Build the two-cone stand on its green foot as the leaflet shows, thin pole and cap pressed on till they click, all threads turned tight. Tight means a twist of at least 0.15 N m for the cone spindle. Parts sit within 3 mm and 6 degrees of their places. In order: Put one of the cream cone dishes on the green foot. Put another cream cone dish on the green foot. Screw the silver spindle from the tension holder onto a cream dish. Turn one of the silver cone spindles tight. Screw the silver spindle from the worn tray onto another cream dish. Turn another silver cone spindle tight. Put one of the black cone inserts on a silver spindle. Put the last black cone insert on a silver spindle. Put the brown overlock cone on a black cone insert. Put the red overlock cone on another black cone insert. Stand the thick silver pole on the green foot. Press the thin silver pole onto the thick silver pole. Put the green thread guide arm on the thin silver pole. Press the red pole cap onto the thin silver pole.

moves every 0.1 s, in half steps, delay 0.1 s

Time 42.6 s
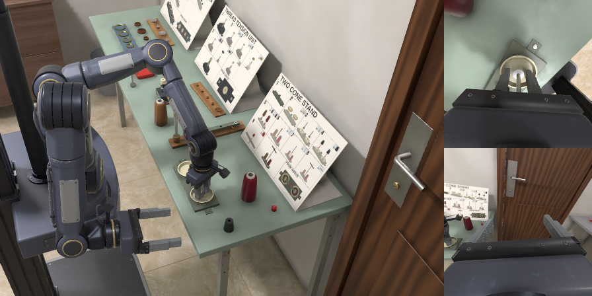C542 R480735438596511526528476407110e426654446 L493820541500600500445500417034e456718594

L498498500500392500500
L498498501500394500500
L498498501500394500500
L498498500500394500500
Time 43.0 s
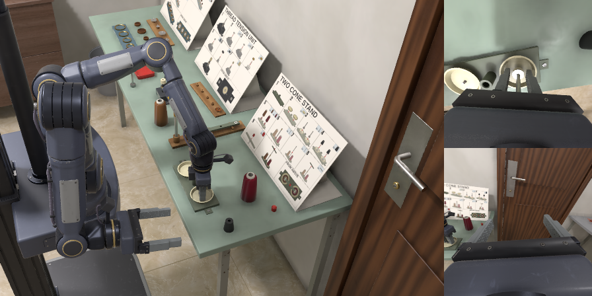C542 R480735438596511526528476407110e426654446 L493820541500600500521500402034e456714591

L498498501500392500500
L500498502500392500500
L498498501500394500500
L498498500500396500500
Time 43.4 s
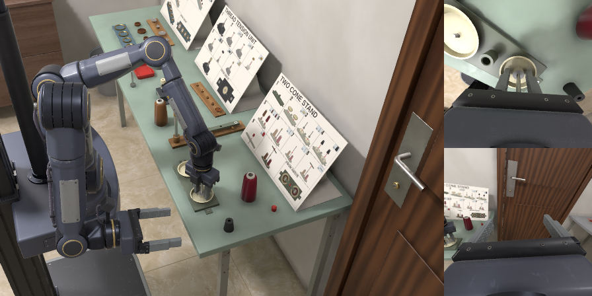C542 R480735438596511526528476407110e426654446 L493820541500600500585500447034e456710586

L498498501500394500500
L500498502500394500500
L498498501500402500500
L498500501500438500500
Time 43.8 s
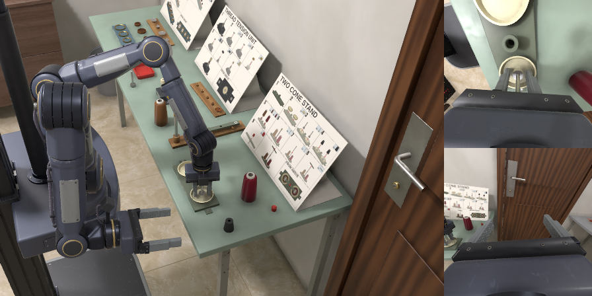C542 R480735438596511526528476407110e426654446 L493820541500600500597500523034e455706581

hold
hold
L498498500500500500476
hold
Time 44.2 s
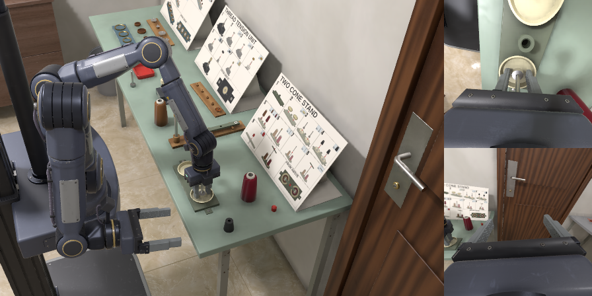C542 R480735438596511526528476407110e426654446 L493820541500600500587500549034e455704579

hold
L498498501
hold
hold
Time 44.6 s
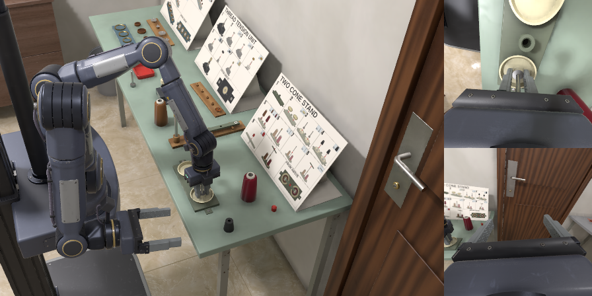C542 R480735438596511526528476407110e426654446 L493820540500600500587500549023e455704578

L498498501500508500500
L498498501500544500500
L498498501500584500500
L498498501500602500500
